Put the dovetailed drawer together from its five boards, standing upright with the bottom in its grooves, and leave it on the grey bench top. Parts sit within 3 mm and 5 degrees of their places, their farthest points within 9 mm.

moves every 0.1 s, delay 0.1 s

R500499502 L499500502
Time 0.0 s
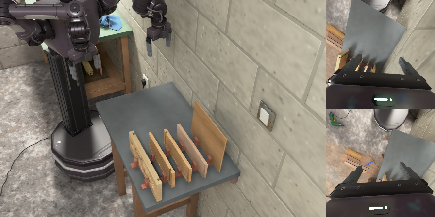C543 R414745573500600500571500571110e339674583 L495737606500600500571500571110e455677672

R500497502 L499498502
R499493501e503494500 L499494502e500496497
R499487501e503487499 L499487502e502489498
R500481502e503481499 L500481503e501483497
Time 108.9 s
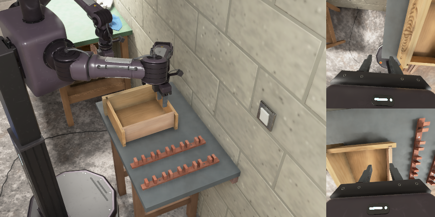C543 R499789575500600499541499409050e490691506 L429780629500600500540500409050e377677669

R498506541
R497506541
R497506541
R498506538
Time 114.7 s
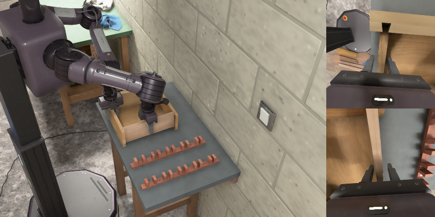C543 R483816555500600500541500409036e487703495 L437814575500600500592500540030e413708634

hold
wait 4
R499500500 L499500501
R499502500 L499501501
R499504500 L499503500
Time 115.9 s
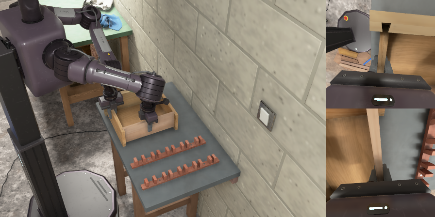C543 R483816555499600499541500409012e488703496 L437814575499600500592501540014e413708634

R499512499
R499514499 L496510499501500496500
L495510499502500495500
R498515499 L495511498
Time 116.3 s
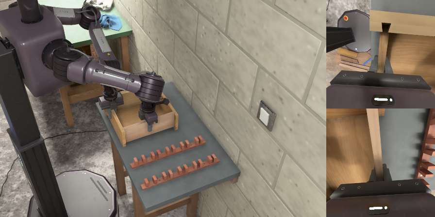C543 R483816555499600500541500409012e488703496 L437814575499600500591501540014e413709634

R498516499 L494511498
L494511498502500494500
R498517499 L494512498
L493512498
R500500500500500500500 L500500500500500500500
hold
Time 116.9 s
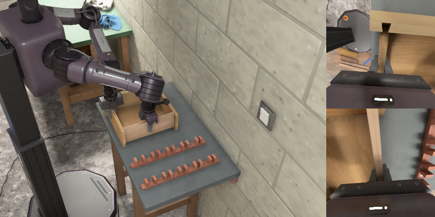C543 R483816555499600499541500409012e488703496 L437814575499600500591501540014e413709634

hold
hold
hold
R497501500
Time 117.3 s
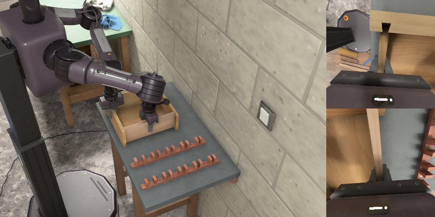C543 R483816556499600499541500409012e487703496 L438814575499600500591501540014e413709634

R497502500 L497501500
R497504500 L497503500501500498500
R498507500 L497504500
R498509500 L497506499501500497500
R498511500 L496507499502500496500
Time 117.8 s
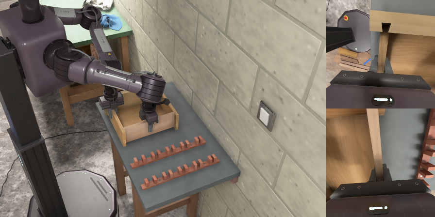C543 R483816556499600499541500409012e488703496 L438814575499600499591501540014e413709634

R498513500 L495508499502500495500
L494508498503500494500
R497514499 L493508498503500492500
R497515499 L492508497504500491500
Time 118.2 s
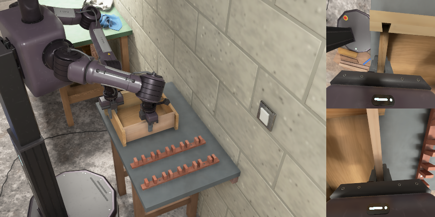C543 R483817556499600499541500409012e488704496 L438814575499600500591501541014e413709634

L491508497504500490500
L491508497505501489500
R498515497 L492508497
R498516497 L492508497505502489500
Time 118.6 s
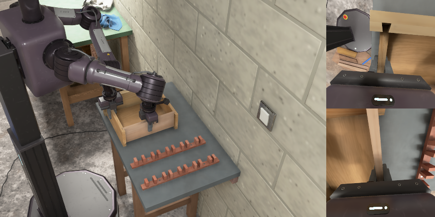C543 R483817556498600499543500410012e488704496 L437814575500600500591500542015e413709634

hold
L492508498505502489500
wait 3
L492508498505503489500
L492508498506503488500
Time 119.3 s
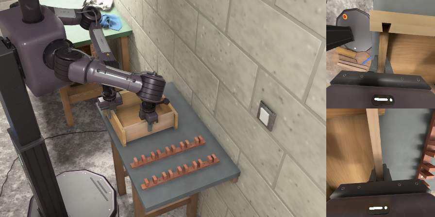C543 R483817556498600499543500410012e488704496 L437814574501600500590499543015e413709634

hold
R498516496 L492509498506503487500
L492509498506503487500
L492509498506503487500
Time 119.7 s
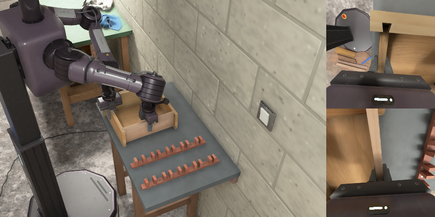C543 R483817556498600499543500410012e488704496 L437814574502600501590498543015e413709634

hold
L492509498506503488500
hold
hold
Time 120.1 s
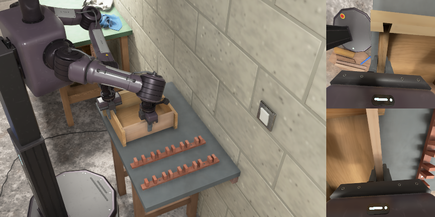C543 R483817556498600499543500410012e488704496 L437814574504600501590496543016e413709634

hold
R498515496 L492508498505503489500
R498514497 L492507498505502491500
R498511497500502500500 L493506498504502493500
R498508498 L495504499502501496500
R498505499500501500500 L496503499502501497500
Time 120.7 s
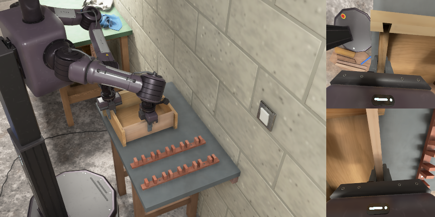C543 R483817556498600499543500410012e488704496 L436814574502600500590498543015e413710634

R498502499 L497501500501501497500
R498501500500500500500 L498501500501501498500
R498500500
hold
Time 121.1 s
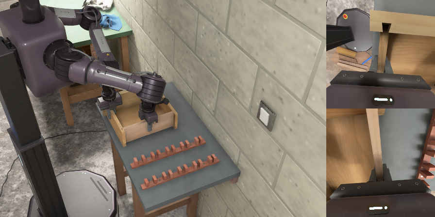C543 R482817556498600500543500410012e487704496 L436814574501600500590499543014e412710635

hold
hold
L498501500501500498536
hold
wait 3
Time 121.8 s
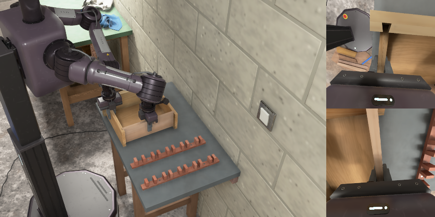C543 R482816556499600500543500410012e488704496 L436814574501600500590499543014e412710635

L499500500
hold
hold
hold
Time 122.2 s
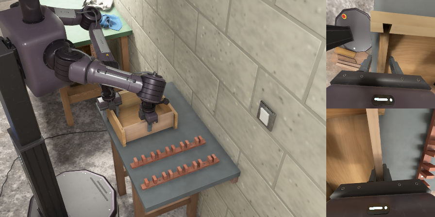C543 R482817556498600499543500410012e488704496 L436814574502600501590498543050e412710635

hold
R498500500
R498501500
R498502500500500500500 L498497500
R498504500 L498490500
R498506500500500500500 L499480500e502487503
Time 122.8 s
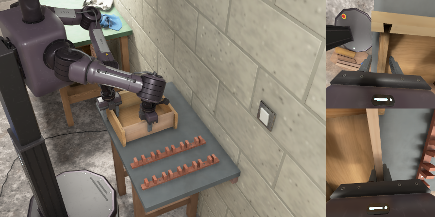C543 R482817556498600499543500410012e488704497 L436813574503600501590497543050e412710635

R498508500 L499470501e502482505
R498510500500500501500 L499464502e501480507
L499463504e500476509
R498509500 L495467509e499468510
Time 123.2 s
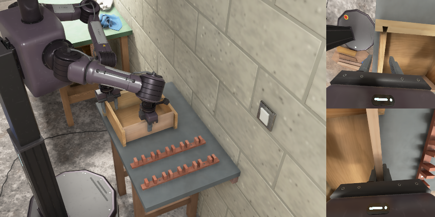C543 R482817556498600499543500410012e488704497 L436799574503600501590497543050e413702637

R498508500 L489474515e494472515
R498505500 L484482523e487482522
R498503500500500500500 L480486528
R498501500 L478488530
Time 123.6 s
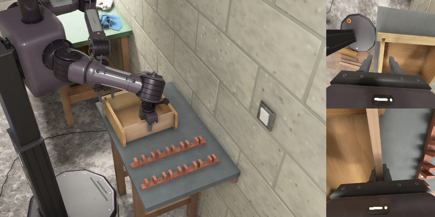C543 R482817556498600499543500410012e488704497 L431789582503600501590497543050e410691644

R498500500 L478489529
L481491524
L486494516
L492497509
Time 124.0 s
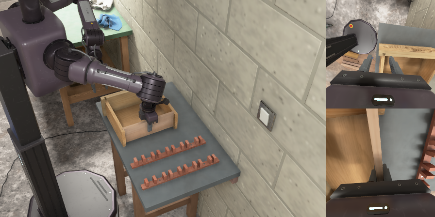C543 R482817556498600499543500410012e488704496 L422785594503600501590497543050e400687656

L496499503
hold
hold
hold
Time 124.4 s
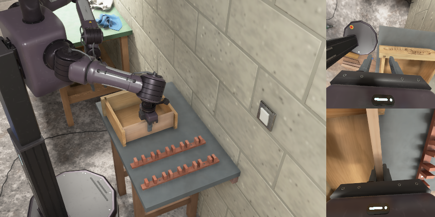C543 R482817556498600499543500410012e488704496 L421784595503600501590497543050e397687658

hold
R498500500500500500538
hold
hold
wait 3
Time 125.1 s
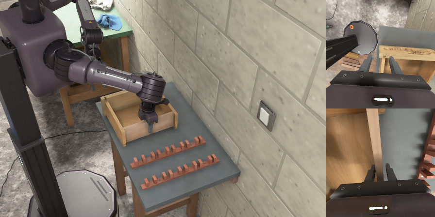C543 R482817556497600499543500410037e488704496 L421784595502600501590497543050e397687658

hold
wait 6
R499498500
R499495500
R498488500
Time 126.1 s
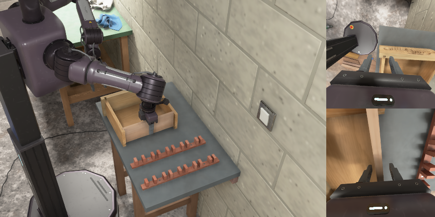C543 R482817556497600499543500410050e488704496 L421784595502600501590497543050e398687658

R498480500
R499471500
R499466500e501483493
R502464498
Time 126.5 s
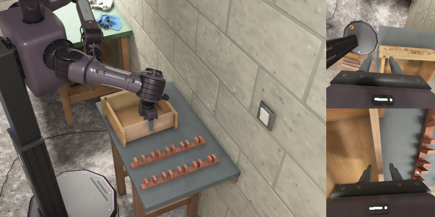C543 R482809556498600499543500410050e487701493 L421784595502600501590497543050e398687658

R504465495
R509468490
R513471486
R515474484
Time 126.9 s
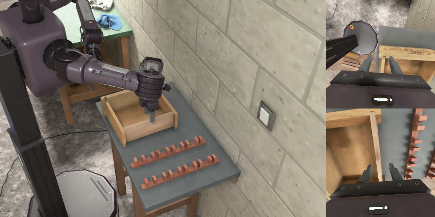C543 R485794554498600499543500410050e486694487 L421784595502600501590497543050e398687658

R514478485
R510484490
R505490494
R502496497
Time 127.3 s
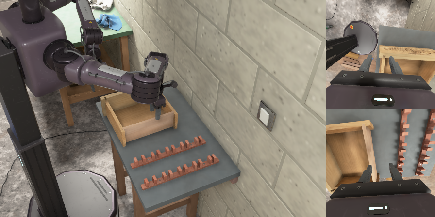C543 R491784547497600500543501410050e484690480 L421784595502600501590497543050e397687658

hold
hold
hold
R498499500
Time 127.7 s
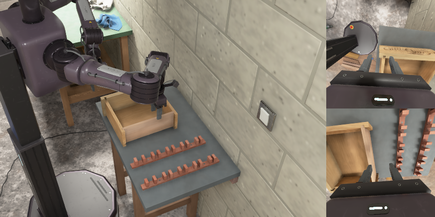C543 R492783547497600499543500410050e483690479 L421784595502600501590497543050e397687658

hold
hold
hold
hold
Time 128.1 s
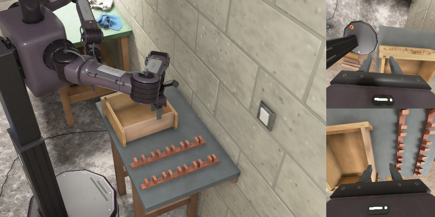C543 R492783547497600499543500410050e483690479 L421784595502600501590497543050e397687658

hold
hold
hold
hold
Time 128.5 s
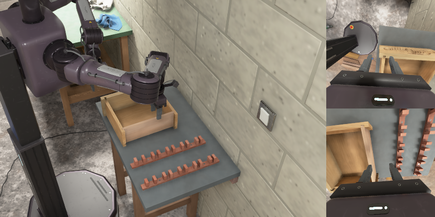C543 R492783547497600499543500410050e483690479 L421784595502600501590497543050e397687658

done
